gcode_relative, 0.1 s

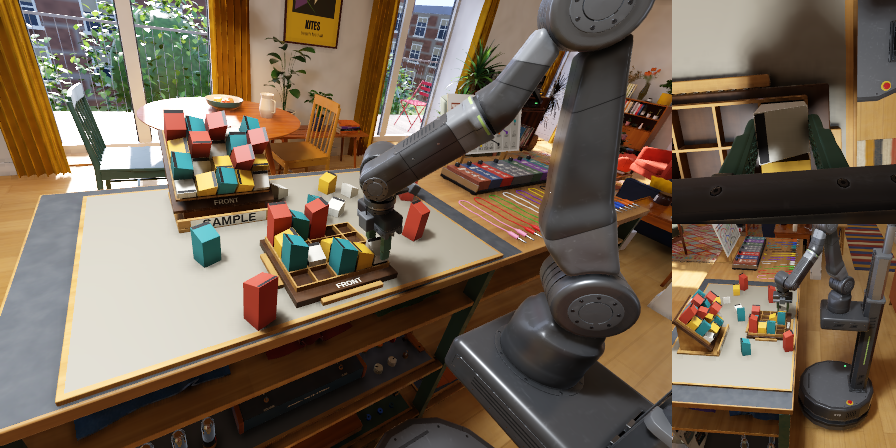R 406 171 75, 0 -21 -98, -100 -2 1, 43. Base. Camera -74 625 515, 71 -48 -51, -48 -87 14

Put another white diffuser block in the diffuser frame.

G91 G1 X-0.1 Y0.1 Z-3.5 A0.0 B0.0 C0.0 S33.5
